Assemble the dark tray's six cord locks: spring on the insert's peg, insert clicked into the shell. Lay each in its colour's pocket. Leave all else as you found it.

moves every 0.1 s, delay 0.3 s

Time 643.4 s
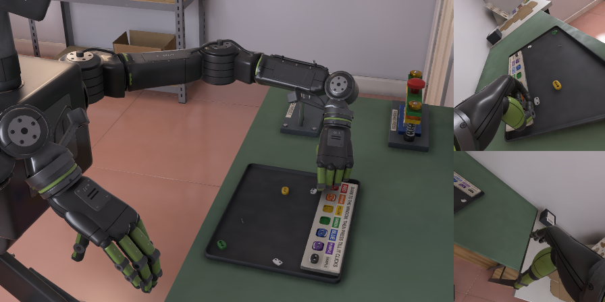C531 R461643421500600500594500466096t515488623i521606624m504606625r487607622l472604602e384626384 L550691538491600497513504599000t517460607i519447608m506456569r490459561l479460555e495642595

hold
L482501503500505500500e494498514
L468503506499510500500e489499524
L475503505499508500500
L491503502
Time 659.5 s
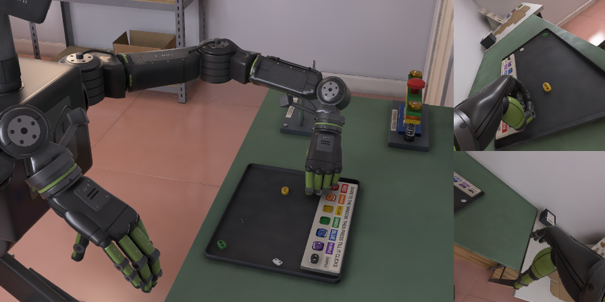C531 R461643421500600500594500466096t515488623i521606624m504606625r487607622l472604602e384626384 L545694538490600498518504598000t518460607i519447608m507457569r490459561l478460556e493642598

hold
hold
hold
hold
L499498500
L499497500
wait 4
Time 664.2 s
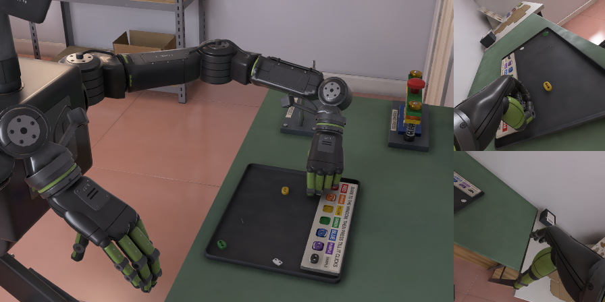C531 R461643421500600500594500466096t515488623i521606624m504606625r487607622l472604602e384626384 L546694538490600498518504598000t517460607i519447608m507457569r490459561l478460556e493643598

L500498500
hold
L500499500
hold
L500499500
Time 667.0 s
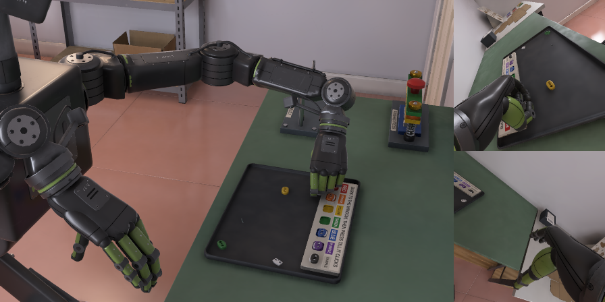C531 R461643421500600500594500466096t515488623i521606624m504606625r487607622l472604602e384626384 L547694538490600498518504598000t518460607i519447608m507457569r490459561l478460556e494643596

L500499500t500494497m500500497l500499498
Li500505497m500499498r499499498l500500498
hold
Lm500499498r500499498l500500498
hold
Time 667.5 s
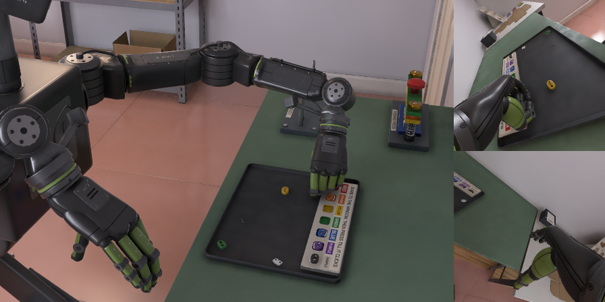C531 R461643421500600500594500466096t515488623i521606624m504606625r487607622l472604602e384626384 L547694538490600498518504598000t518460607i519446609m507456565r490458558l479459553e494643595

hold
hold
L500498500
hold
L500499500
L500499500
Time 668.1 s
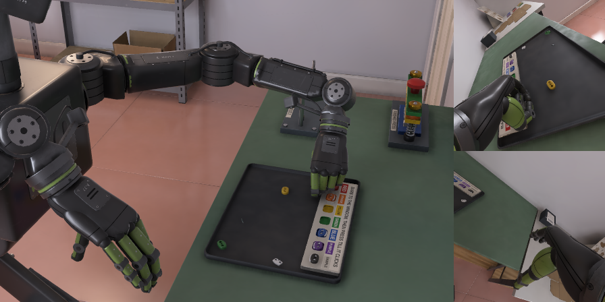C531 R461643421500600500594500466096t515488623i521606624m504606625r487607622l472604602e384626384 L547694538490600498518504598000t517460607i519446609m507455563r490457556l478459551e495643595

hold
hold
hold
hold
L498498500
L497498501
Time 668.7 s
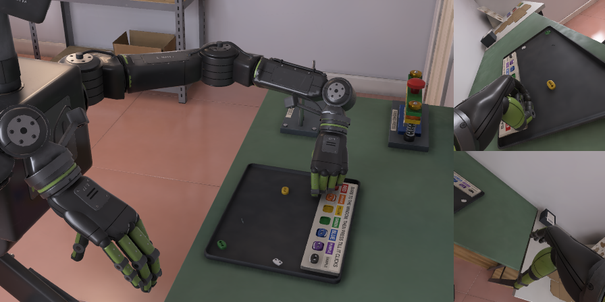C531 R461643421500600500594500466096t515488623i521606624m504606625r487607622l472604602e384626384 L548694538490600498518504598000t517460607i519446609m507455563r490457556l478459551e495643595

L496499502
L495499502
L494499501
L495499501
L496499501
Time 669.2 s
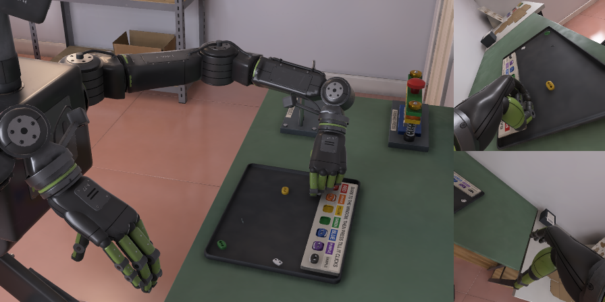C531 R461643421500600500594500466096t515488623i521606624m504606625r487607622l472604602e384626384 L546694538491600498518504598000t517460607i519446609m507455563r490457556l478459551e494643597

hold
L499499501499500500500
hold
hold
hold
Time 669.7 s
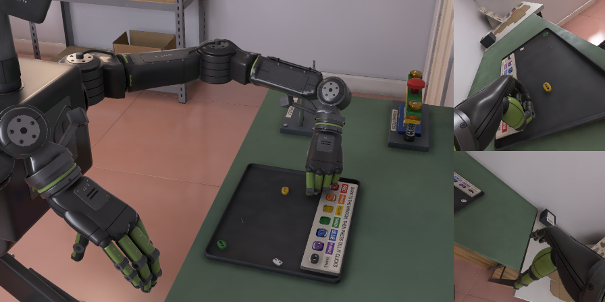C531 R461643421500600500594500466096t515488623i521606624m504606625r487607622l472604602e384626384 L545694538491600498518504598000t517460607i519446609m507455563r490457556l478459551e493643598

hold
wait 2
Lt501497498i501503498
Lt500499500i500501500
Lt500502500i500498500
Lt500504500i499496500
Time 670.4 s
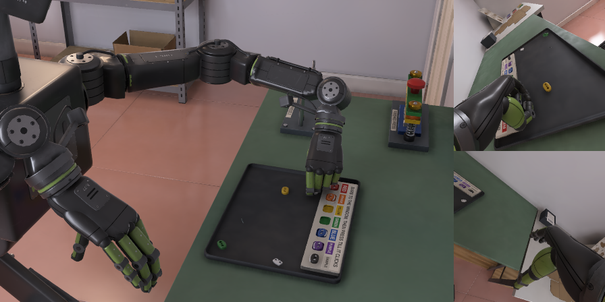C531 R461643421500600500594500466096t515488623i521606624m504606625r487607622l472604602e384626384 L545694538490600497518504598000t517460607i519446609m507455563r490457556l478459551e493643598

Lt500510500i499490500m500500502r500501502l500501501
Lt500510501i499490499m500501507r500502504l501503503
Lm500502508r500501503l500502505
Lt500503500m500501507r500501506
Lt500501499m500500505r500501505l500500503
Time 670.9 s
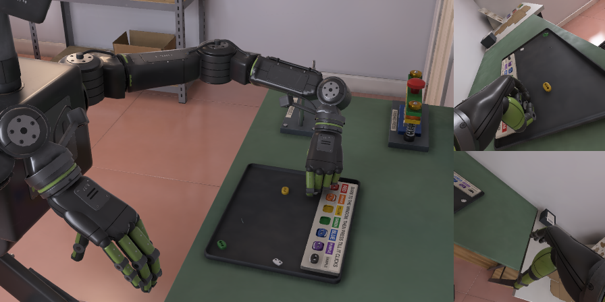C531 R461643421500600500594500466096t515488623i521606624m504606625r487607622l472604602e384626384 L545694538490600497518504598006t517468607i518438608m507455565r490458558l478460552e493643598

Lr500501505l500499503
hold
Ll501500502
Lr500500501
hold
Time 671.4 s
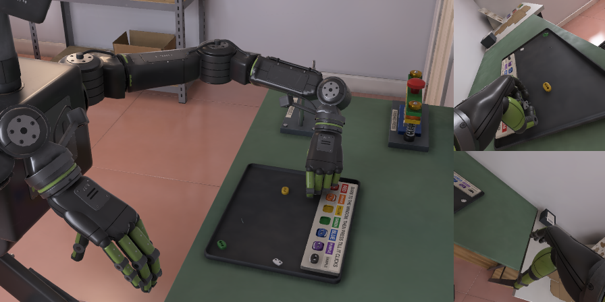C531 R461643421500600500594500466096t515488623i521606624m504606625r487607622l472604602e384626384 L545694538490600497518504598010t517471606i518435608m507456574r490460565l478460558e493643598

Ll500500501
L501498499500503498500
L506497498499511494500
L508497497498514492500
L505499498499509495500
L501501500500503498500
hold
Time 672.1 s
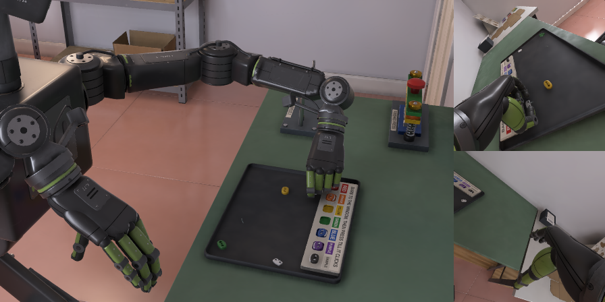C531 R461643421500600500594500466096t515488623i521606624m504606625r487607622l472604602e384626384 L547693537497600496530504595010t517471606i518435608m507456574r490460566l479461559e494643595

hold
hold
Lt500497500i500503500
Lt500495500i500505500
hold
Li500505500
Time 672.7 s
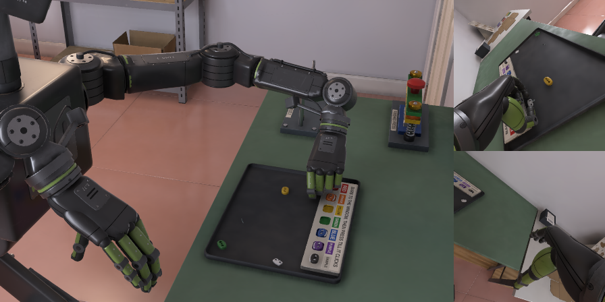C531 R461643421500600500594500466096t515488623i521606624m504606625r487607622l472604602e384626384 L548694537499600496533504594010t517470606i518435608m507456574r490460566l479461559e495644594

Lt500502499i500501499
Lt501500498i501503498m500500499r500500499l500500499
Lt501497497i501504497m500500497r500500497l501500497
hold
Lt500496499m500500497r500500497
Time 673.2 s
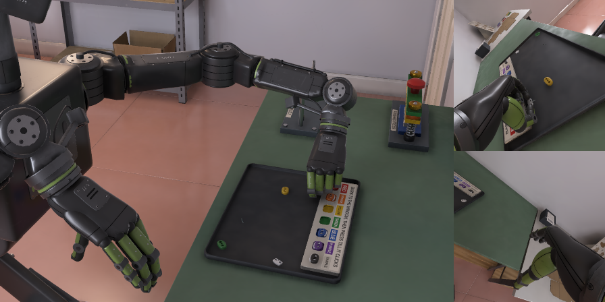C531 R461643421500600500594500466096t515488623i521606624m504606625r487607622l472604602e384626384 L548694537499600496533504594006t517469606i518439607m507456573r490460566l479461559e495643594

Li501505499m500500497r500500497l500500498
Lm500500497l500500498
hold
Lt500499499i500502499m500500501r499500500l501500500
Lt500501500i499499499r500500501l500500501
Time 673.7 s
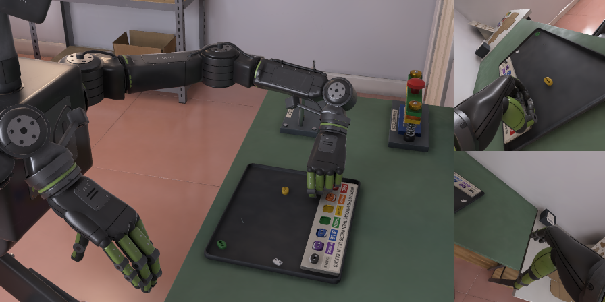C531 R461643421500600500594500466096t515488623i521606624m504606625r487607622l472604602e384626384 L548694537499600496533504594005t518468606i519439608m507456569r491460561l479461555e495643594

Lt500503500i499497499
Ll500500501
Lm500500502r500500502l500500502
Li500499500m500500503
Lm500500504r500500502l500500502
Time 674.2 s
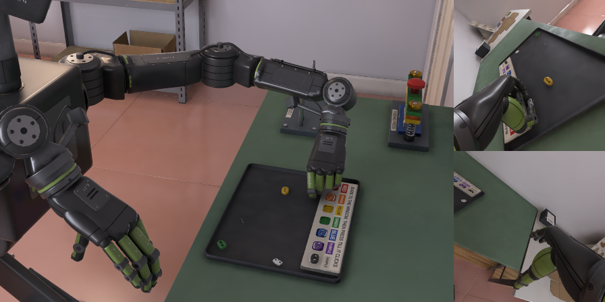C531 R461643421500600500594500466096t515488623i521606624m504606625r487607622l472604602e384626384 L548694537499600496533504594008t518470606i518437607m507456569r491460562l479461556e495643594

Lr500500502l500500502
hold
Lr499500502
hold
hold
hold
